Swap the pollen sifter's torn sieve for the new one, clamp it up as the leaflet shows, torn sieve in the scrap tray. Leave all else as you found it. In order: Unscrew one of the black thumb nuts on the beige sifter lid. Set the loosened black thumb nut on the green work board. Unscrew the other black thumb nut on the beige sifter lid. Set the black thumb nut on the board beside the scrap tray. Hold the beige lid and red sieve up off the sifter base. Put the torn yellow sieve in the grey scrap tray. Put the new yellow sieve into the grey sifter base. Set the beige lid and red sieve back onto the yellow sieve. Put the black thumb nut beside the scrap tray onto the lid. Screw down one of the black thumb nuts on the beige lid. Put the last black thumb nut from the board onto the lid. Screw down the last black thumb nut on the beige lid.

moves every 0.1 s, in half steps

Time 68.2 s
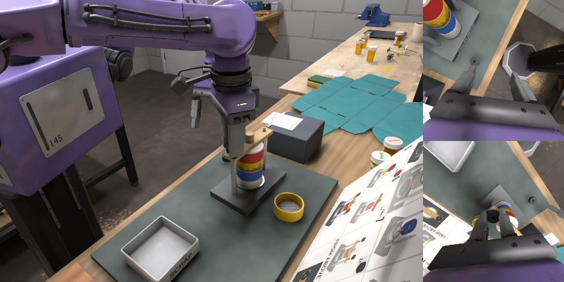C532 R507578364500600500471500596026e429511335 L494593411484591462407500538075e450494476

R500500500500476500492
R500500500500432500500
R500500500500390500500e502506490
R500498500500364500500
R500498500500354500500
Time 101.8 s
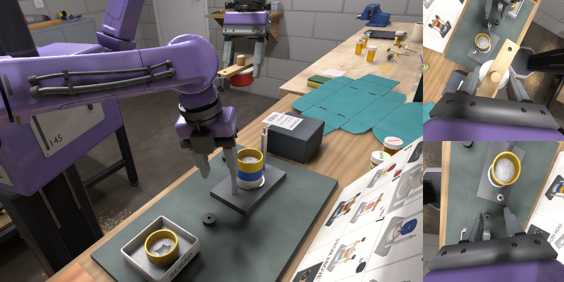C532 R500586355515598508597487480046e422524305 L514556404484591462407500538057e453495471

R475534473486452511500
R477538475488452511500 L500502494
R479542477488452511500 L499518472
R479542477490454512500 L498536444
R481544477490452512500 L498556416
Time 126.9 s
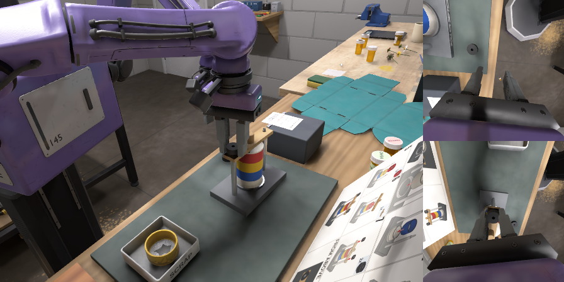C532 R507579364500600500413500550026e431517328 L498593417499600500428500569046e444490459

R500502498500648500500e493486516
R500502498500642500500
R500502500500604500500
hold
hold
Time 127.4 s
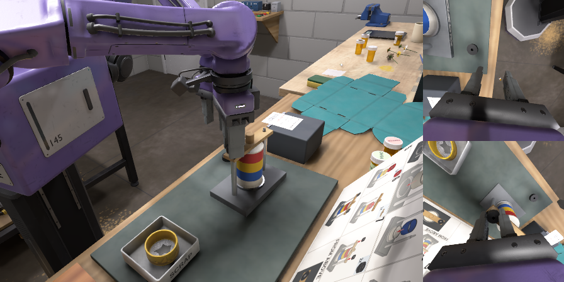C532 R507579364500600500480500598026e430515331 L498593417500600500428500569046e444490459

hold
hold
hold
R498502500500500500510
R498502500500500500509
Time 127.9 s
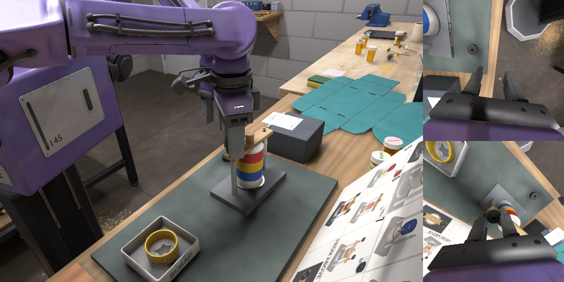C532 R507579364500600500482500598036e430515331 L498593416500600500428500569046e444490459

hold
R500498500
R500498500500474500500
R500498500500432500500
R500500500500390500500
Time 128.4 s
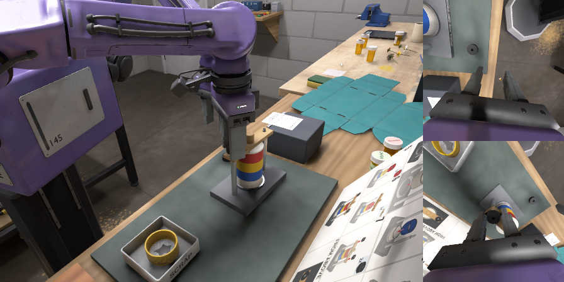C532 R507579364500600500464500593035e430515330 L498593417500600500428500569046e444490459

R500500500500364500500
R500500500500354500500
R500500500500352500500
R500500500500352500500
R500500500500352500500
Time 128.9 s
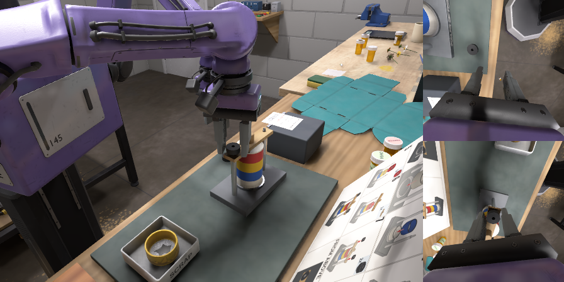C532 R507579364500600500402500520035e431517328 L498593417500600500428500569046e444490459

R500500500500352500500
R500500500500352500500
R500500500500352498500
R500498500500352498500
R498500500500352498500e500502496
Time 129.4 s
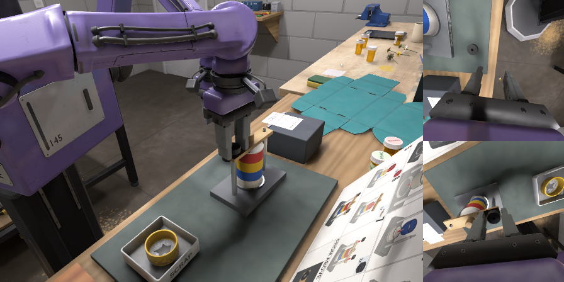C532 R507579364500600500432500426035e432519326 L498593416499600500428500569046e444490459

R500500500500352500500
R500500500500352500500
R500500500500352500500
R500500500500352500500
R500500500500352500500
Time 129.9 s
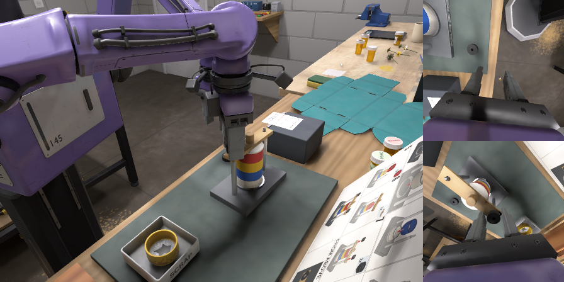C532 R507579364500600500528500404035e432520325 L498593417499600500428500569046e444491459

R500500500500352500500
R500500500500352500500
R500500500500352500500
R500500500500352500500
R500500500500352500500
